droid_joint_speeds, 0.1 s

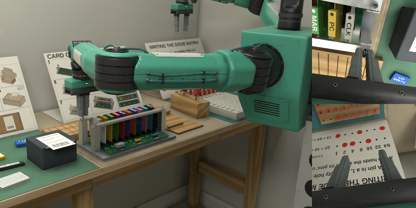R joints 122 41 -112 68 -68 100 -143, 683 -362 348, 0 0 -100, 21 98 0, 50. L joints 97 63 -98 98 -87 88 -158, 589 400 126, 0 0 -100, 22 98 0, 8. Torso joints 566. Base. Camera -332 1298 549, 54 -79 -29, -82 -58 3

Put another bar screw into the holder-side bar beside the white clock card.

[0.00, 0.01, 0.00, 0.01, 0.00, 0.00, 0.00, 0.54, -0.01, 0.02, 0.00, 0.02, -0.01, -0.01, 0.00, 1.00, 0.000, 0.000, 0.000, 0.00]
